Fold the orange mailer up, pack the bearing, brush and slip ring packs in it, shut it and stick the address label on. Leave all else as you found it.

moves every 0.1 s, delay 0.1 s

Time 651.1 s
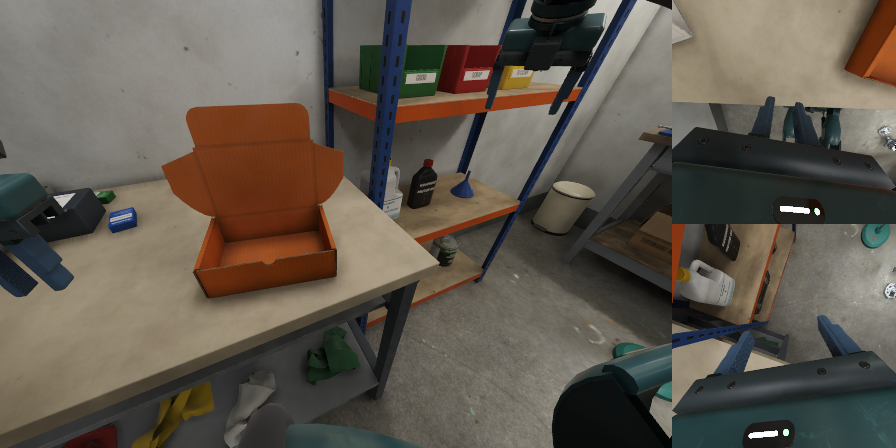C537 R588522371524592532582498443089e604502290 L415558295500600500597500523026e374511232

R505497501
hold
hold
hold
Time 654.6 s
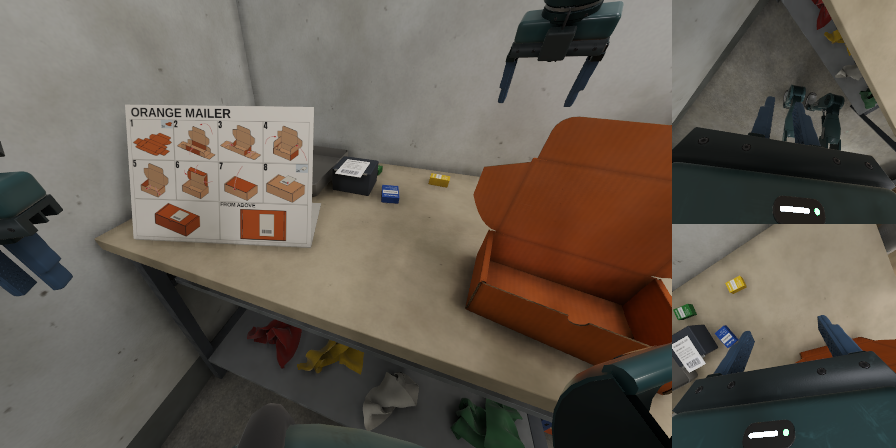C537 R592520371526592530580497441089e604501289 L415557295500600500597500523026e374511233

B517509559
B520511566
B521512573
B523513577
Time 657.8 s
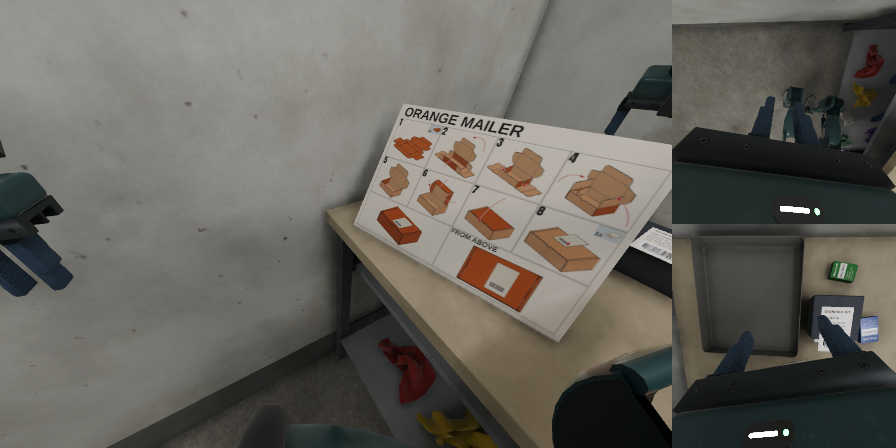C537 R646539355529593523565499424089e624525277 L415557295500600500597500523026e374511232

R543526486500508500500
R540531487500509501500
R538534487500511501500
R536537486500511501500
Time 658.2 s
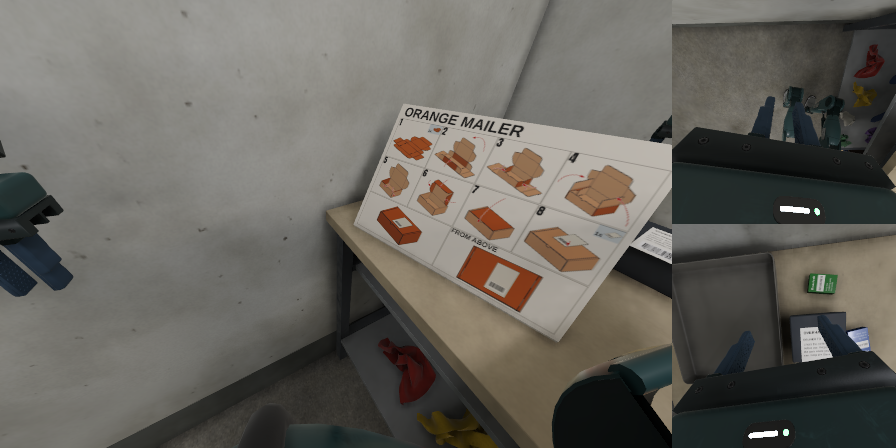C537 R662550350530593520556499417089e626530274 L415557295500600500597500523026e374511232

R535538486500511501500
R535538487500511501500
R534536488500511501500
R528530489500509501500
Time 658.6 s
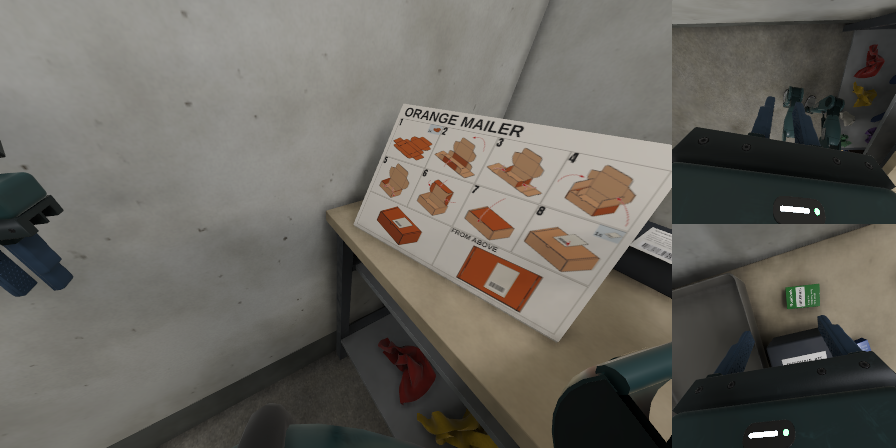C537 R679568344531594514540500408089e628537272 L415557295500600500597500523026e374511232

R520521492500506500500
R511511496500503500500
hold
hold
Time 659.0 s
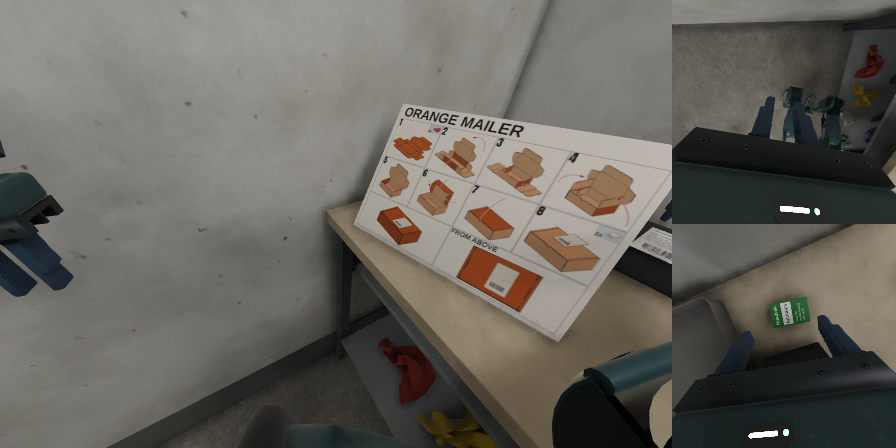C537 R684574342532594512535500406089e628537273 L415557295500600500597500523026e374511232

hold
hold
hold
R500500499
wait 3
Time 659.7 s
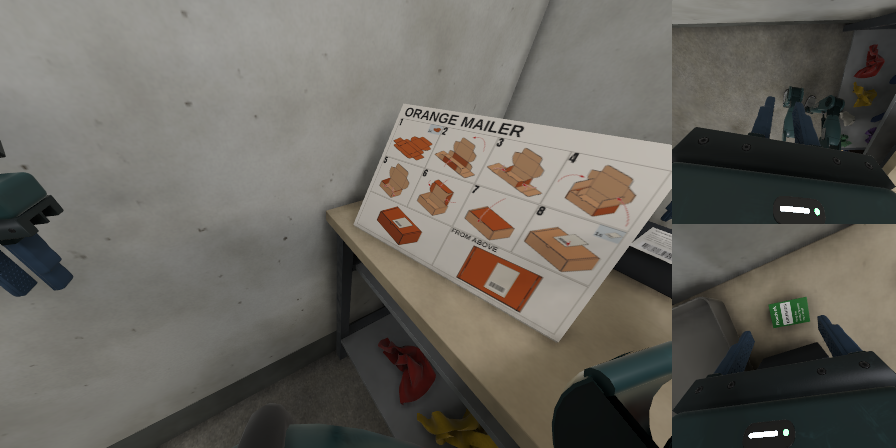C537 R684574341532594512535500406089e628537272 L415557295500600500597500523026e374511232

R503504499500501500496
R506510498
R509517498500501500500
R511522498500501500496
R510525499500501500500
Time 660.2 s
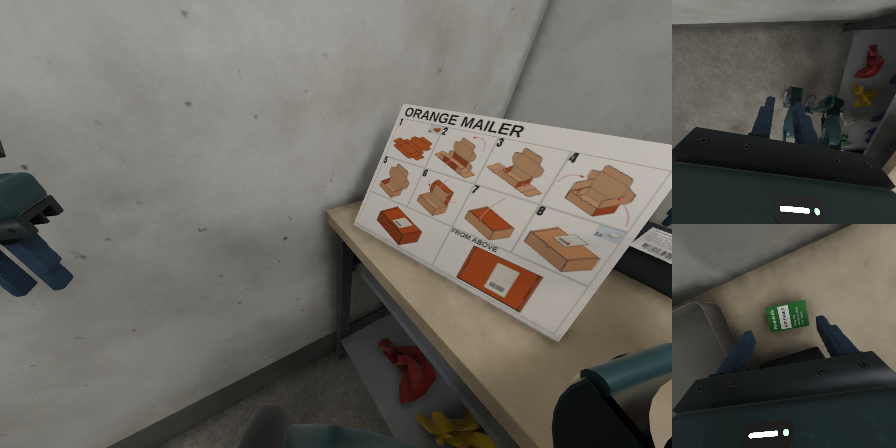C537 R687579341532594511533500406082e628538273 L415557295500600500597500523026e374511232

R508525499500501500496
R506520500
R503514501
R501508501
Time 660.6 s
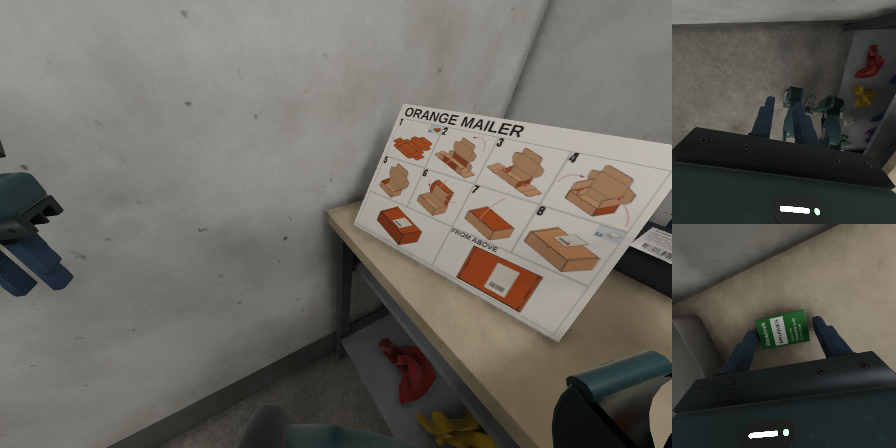C537 R690588341532594511532500405077e627538274 L415557295500600500597500523026e374511232

hold
hold
R500499500500500500496
hold
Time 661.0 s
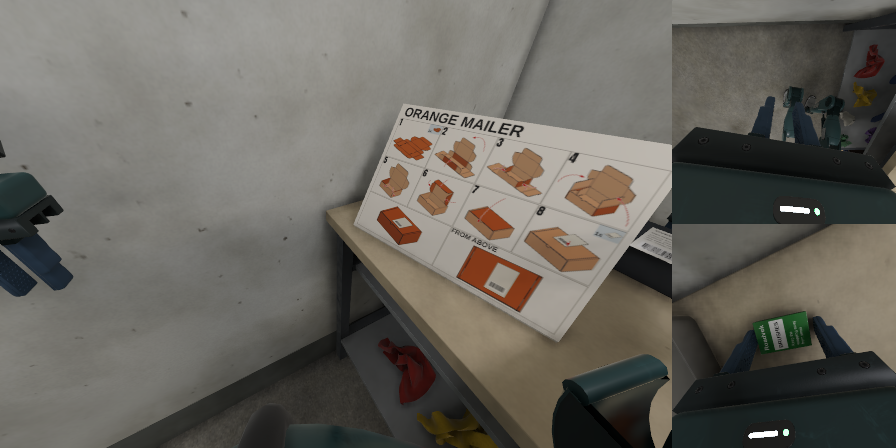C537 R690590341532594511532500405077e627539275 L415557295500600500597500523026e374511232

R500500500500500500496
hold
R500500500500500500496
hold
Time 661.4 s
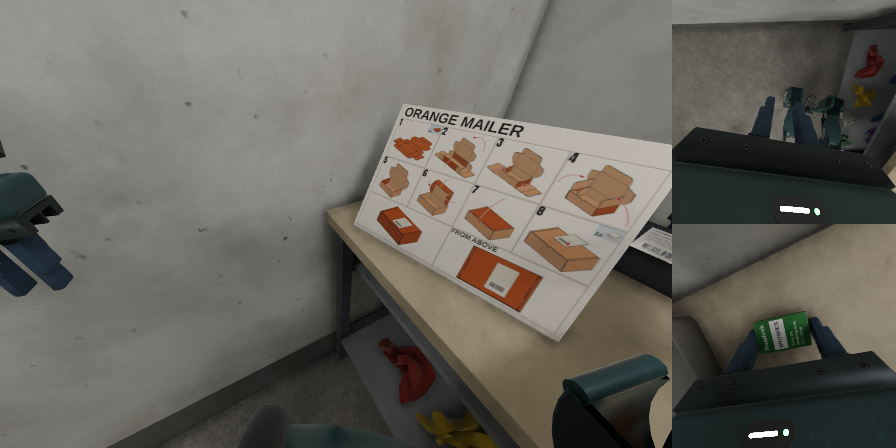C537 R690589341532594511532500405066e627539275 L415557295500600500597500523026e374511232

R500500500500500500496
hold
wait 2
R498489499
R495476500
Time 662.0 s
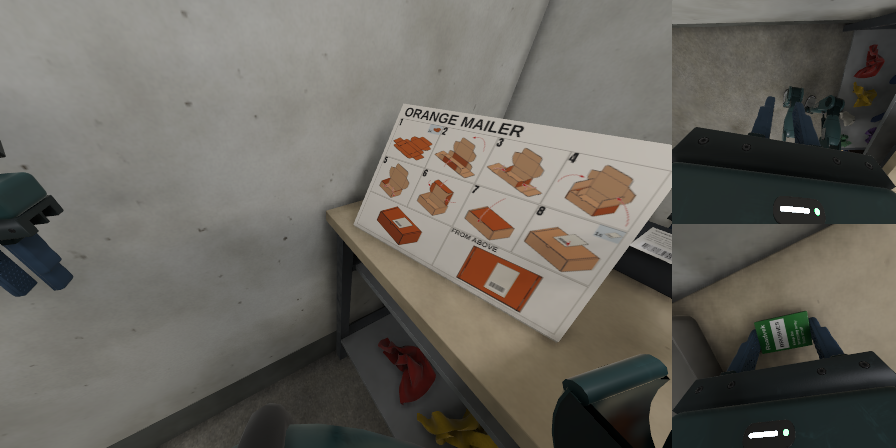C537 R690589341532594511532500405065e627539274 L415557295500600500597500523026e374511232

R489461505501498500500
R483453510502495501500
R477451517503492502500
R473454521504491503500
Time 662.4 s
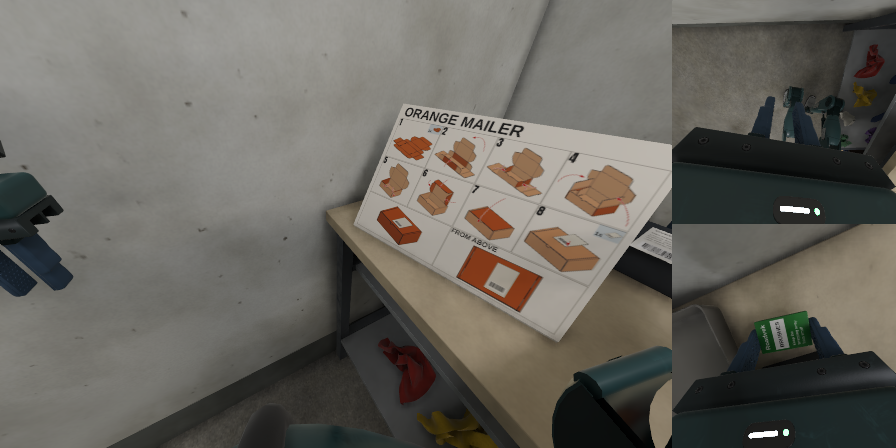C537 R686575343531594514535502407065e627537274 L415557295500600500597500523026e374511232

R468457521505491503500
R463459517506492503500
R459461513506493503500
R457463510506493503500
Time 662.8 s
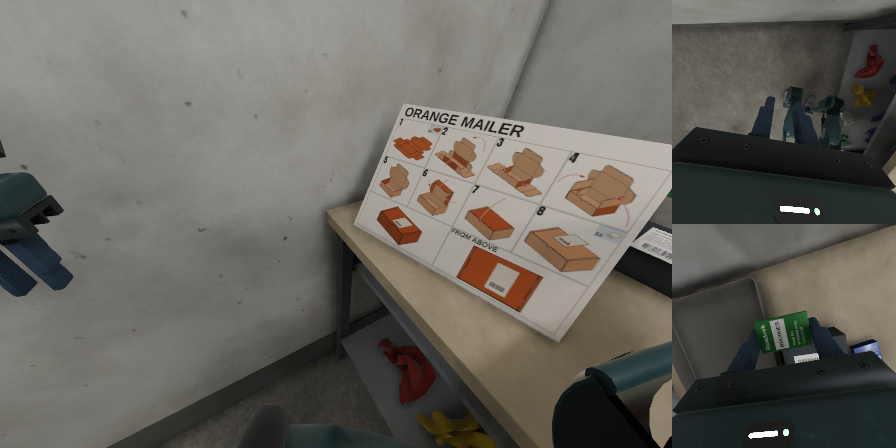C537 R671554351524594526548511413065e626532275 L415557295500600500597500523026e374511232

R455465507507494502500
R454467504507494502500
R453468502507495502500
R452469501506495502500
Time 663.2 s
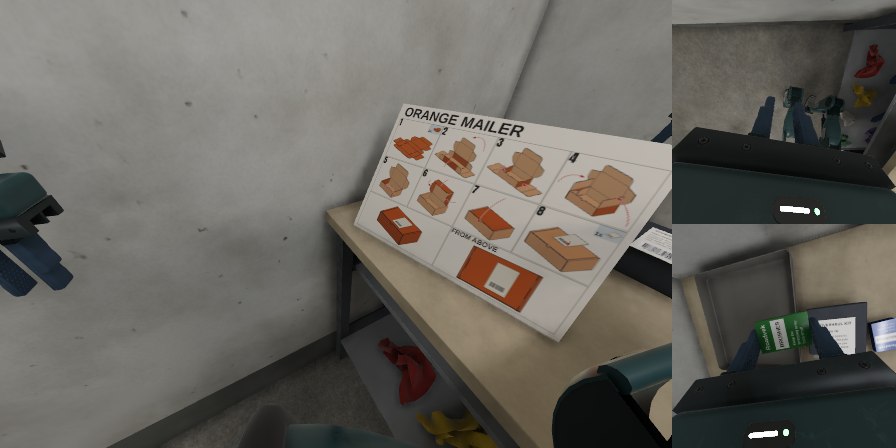C537 R654541354520591535554520418065e627532273 L415557295500600500597500523026e374511232

R451469500507495502500
R451470500507495502500
R450471499506495502500
R450472498506496502500
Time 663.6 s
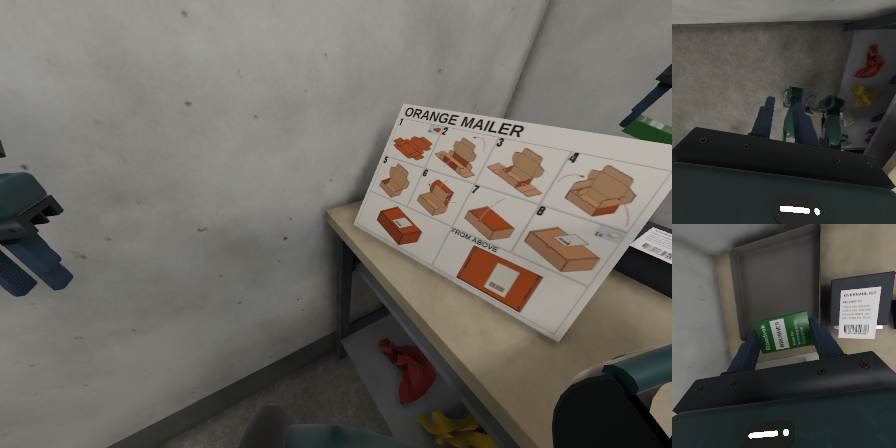C537 R634528354515588546559529425065e627531273 L415557295500600500597500523026e374511232

R449474497506496502500
R448475497506495501500
R448477496505494501500
R447479494504494501500e493483505
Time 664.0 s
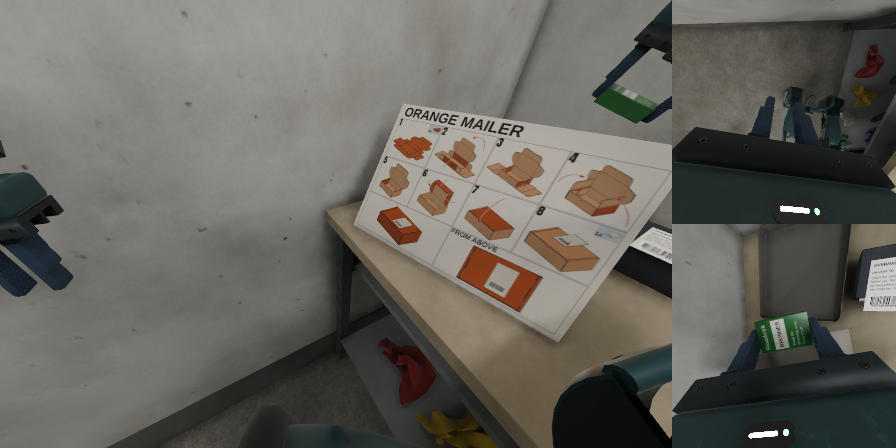C537 R612517353510583554563537432065e625526275 L415557295500600500597500523026e374511232

R446483492503495501500e492481505
R446486490503495500500e491482506
R446490488502495500500e490483508
R446493486500495500500e489482508
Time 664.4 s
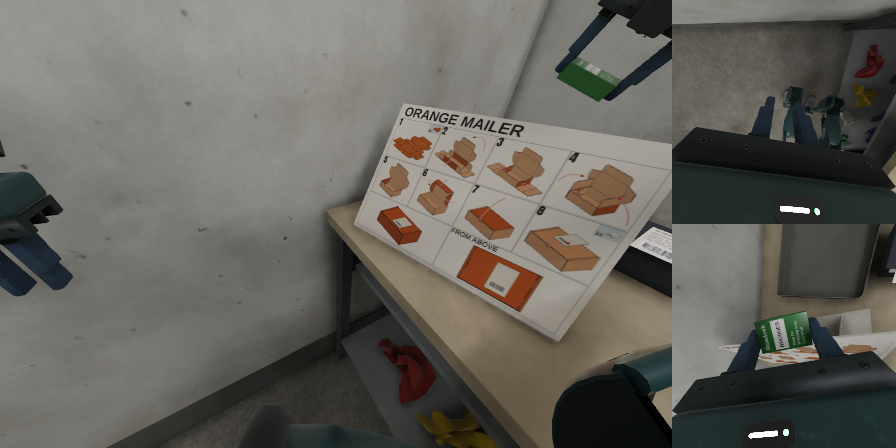C537 R589509350505580559568540439065e622519278 L415557295500600500597500523026e374511232

R446496483499495500500
R446499482499496499500
R447502481499497499500
R449502480499497499500
